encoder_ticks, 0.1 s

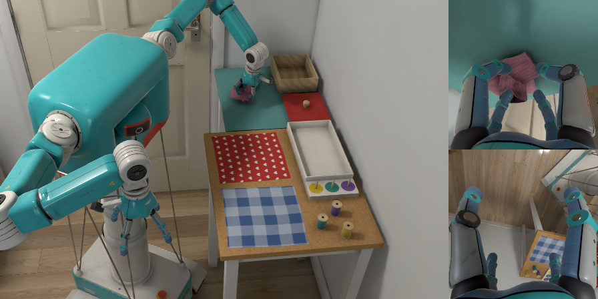R joints 68 89 -38 115 110 -108 -43, 363 -385 330, 0 0 -100, 0 100 0, 126, tips 0 -73 123, 72 0 123, 0 72 123, -72 0 123. L joints 27 106 -63 111 -94 64 -29, 244 593 53, -19 17 -97, 65 -72 -26, 48, tips 0 30 123, 30 0 123, 0 -31 123, -31 0 123. Torso joints 453. Base. Camera 838 -1020 1282, -29 68 -67, 91 41 3
2819,3064,1621,3351,3298,817,1556,126,0,-73,123,72,0,123,0,72,123,-72,0,123,2359,3256,1331,3312,982,2771,1723,48,0,30,123,30,0,123,0,-31,123,-31,0,123,453,0,0,2048

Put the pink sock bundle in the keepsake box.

2819,3064,1621,3351,3298,817,1556,126,0,-73,123,72,0,123,0,72,123,-72,0,123,2347,3278,1330,3314,1044,2670,1678,48,0,30,123,30,0,123,0,-31,123,-31,0,123,453,0,0,2048
